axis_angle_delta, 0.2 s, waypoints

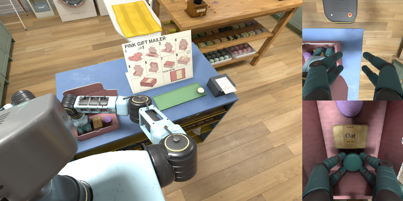R 457 60 821, 0 0 -100, -100 -1 0, 29, tips 19 -22 130, 19 23 131, -19 24 131, -19 -23 131. L 419 160 937, 0 0 -100, 1 100 0, 46, tips 19 31 131, 19 -31 131, -19 -31 131, -19 31 131. Base. Camera -8 -121 1627, 52 -21 -83, -35 -94 2

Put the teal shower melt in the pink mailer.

right position: 0.0 0.0 -0.1; rotation: -0.62 0.78 -0.05 0.1; gripper: 3.4; thumb: 0.0 -0.4 0.0; index: 0.0 0.4 0.0; middle: 0.0 0.4 0.0; ring: 0.0 -0.4 0.0
left position: 0.0 0.0 0.0; gripper: 4.6; thumb: 0.0 0.0 0.0; index: 0.0 -0.1 0.0; middle: 0.0 0.0 0.0; ring: 0.0 0.0 0.0
base: 0.0 0.0 0.0
